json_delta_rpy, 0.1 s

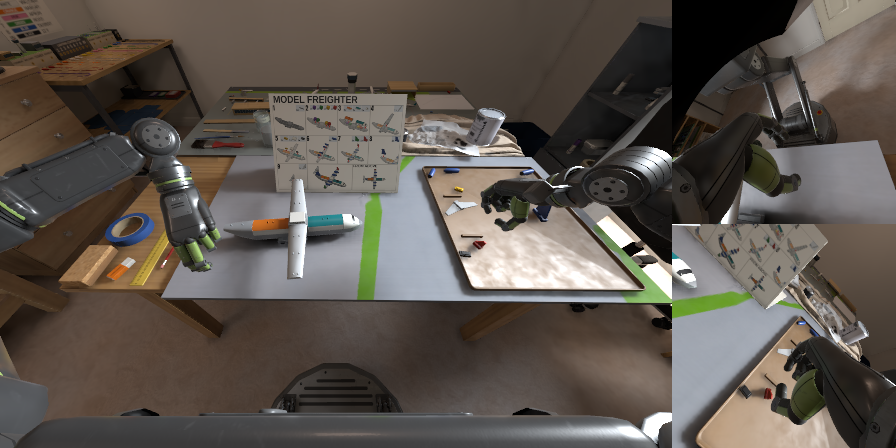R 447 -363 146, -1 0 -100, 98 20 -1, 11, tips 18 29 107, 17 65 108, 6 44 74, -10 40 66, -21 39 59. L 363 285 135, -1 1 -100, 90 43 0, 55, tips 15 -11 124, 23 -82 125, 6 -82 125, -10 -41 66, -22 -39 60. Base. Head 0 49. Camera 99 -1 535, 65 0 -76, 0 -100 0

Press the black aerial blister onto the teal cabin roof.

{"right": {"position": {"x": -3.2, "y": 2.3, "z": -9.8}, "rotation": {"roll": -0.2, "pitch": 0.0, "yaw": -5.2}}}
